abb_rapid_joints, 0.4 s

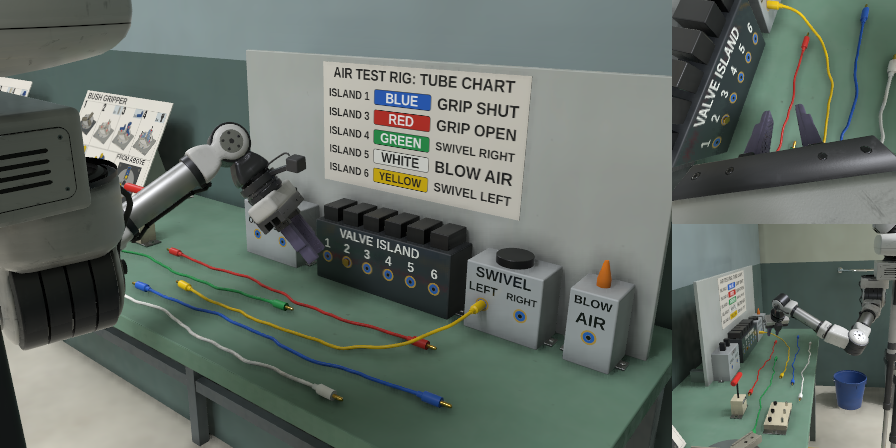R joints -79 66 65 104 85 89 39, 727 159 121, 33 -53 -78, -86 -52 -1, 32. Torso joints 610. Base. Camera 16 -583 521, 68 66 -33, 69 -72 -1
MoveAbsJ [-79.4,65.6,64.9,104.0,84.5,88.7,38.8], vmax, fine, tool0;
g_MoveTo 32.3;
Set_torso [609.8];
Set_base [0.0,0.0,0.0];

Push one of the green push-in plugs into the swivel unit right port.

MoveAbsJ [-79.2,66.9,64.6,90.0,77.4,99.2,65.0], vmax, fine, tool0;
